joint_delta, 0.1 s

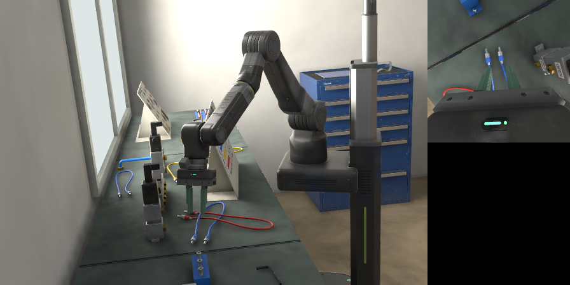R joints -70 53 66 6 47 -24, 325 602 92, 1 26 -97, 100 1 1, 30. Torso joints 504. Base. Camera -164 1883 678, 30 -92 -27, -95 -29 -8

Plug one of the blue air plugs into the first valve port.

R508532448530518432500 B500500500
